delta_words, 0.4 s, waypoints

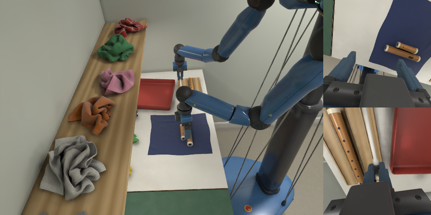R 53 990 1373, 0 100 0, -100 0 -1, 12. L 46 879 785, 0 100 0, -16 0 99, 94. Base. Camera 1855, -5 68 73, 100 8 0

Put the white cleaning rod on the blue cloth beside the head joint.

R right 55 up 73 near 119 tipaway 0 close 4 L right 0
